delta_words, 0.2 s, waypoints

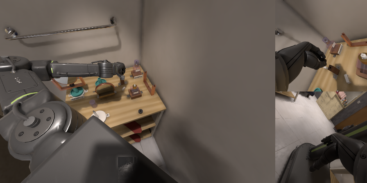R 164 809 -260, -12 99 5, -82 -7 -56, 81, tips 13 -10 103, 18 89 104, 3 90 105, -11 90 102, -24 88 86. L -101 437 505, 4 95 31, -32 31 -90, 8, tips 12 -28 105, 20 -49 106, 5 -49 105, -8 -35 49, -18 -35 44. Base. Head 35 51. Camera 1362, 0 78 62, 100 0 0

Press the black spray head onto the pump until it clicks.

R right 0 tipaway 0 L right 26 down 1 near 17 tipnear 4 cw 10 tipleft 2 close 8t501492498i499505498m500504498r500500500l501501501 B500500500 E499500
